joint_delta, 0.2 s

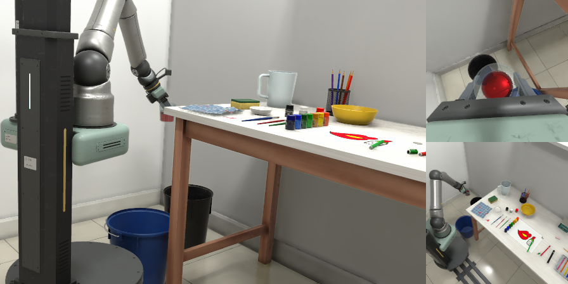R joints -27 40 -10 107 -65 28 -63, 618 84 675, 47 -38 -79, -63 -78 0, 70. Torso joints 315. Base. Camera -1024 -971 974, 87 45 -21, 47 -88 8

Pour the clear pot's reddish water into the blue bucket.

R457538477523509519614497 B500500500
